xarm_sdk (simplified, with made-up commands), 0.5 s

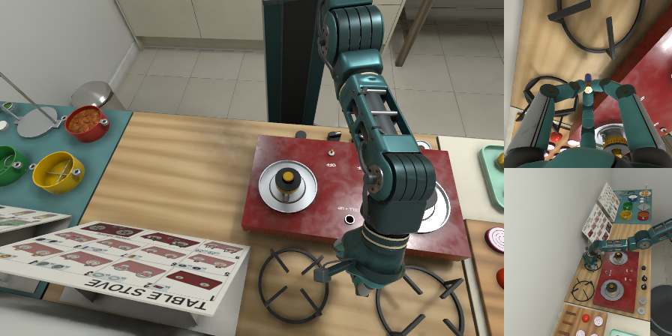R 710 -12 99, 0 0 -100, -97 23 0, 8, tips 0 -12 152, 11 7 152, -10 6 152. Base. Camera 789 -173 654, -50 -4 -87, 7 99 -8
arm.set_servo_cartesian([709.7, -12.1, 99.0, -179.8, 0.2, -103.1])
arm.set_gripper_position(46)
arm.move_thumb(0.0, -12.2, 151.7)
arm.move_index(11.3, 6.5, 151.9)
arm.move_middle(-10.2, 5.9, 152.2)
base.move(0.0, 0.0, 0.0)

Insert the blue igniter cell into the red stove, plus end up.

arm.set_servo_cartesian([709.0, -12.3, 144.4, -179.9, 0.1, -103.1])
arm.set_gripper_position(0)
arm.move_thumb(0.0, -0.3, 145.5)
arm.move_index(-4.7, -2.9, 142.7)
arm.move_middle(5.8, -3.6, 142.1)
